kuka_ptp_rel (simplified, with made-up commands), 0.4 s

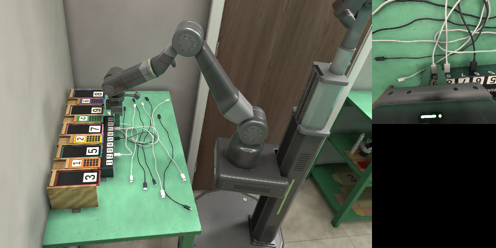R joints 2 49 73 0 58 -16, 626 -86 36, -1 0 -100, -23 97 0, 13. Torso joints 357. Camera 336 989 895, -1 -79 -61, -99 -7 11

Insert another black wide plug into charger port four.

PTP_REL {A1 0.02, A2 -0.21, A3 0.38, A4 0.00, A5 -0.19, A6 -0.03}
GRIP(24.4)
